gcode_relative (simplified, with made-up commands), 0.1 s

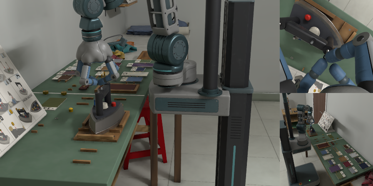R 299 380 155, -3 -12 -99, 25 96 -12, 128, tips 0 -127 135, 11 0 131, 0 21 125, -10 0 131. Base. Camera -13 1470 493, 15 -94 -31, -99 -15 -2

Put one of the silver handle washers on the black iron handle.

G91 G1 X0.3 Y0.0 Z-2.8 A0.0 B0.0 C0.0 S128.2
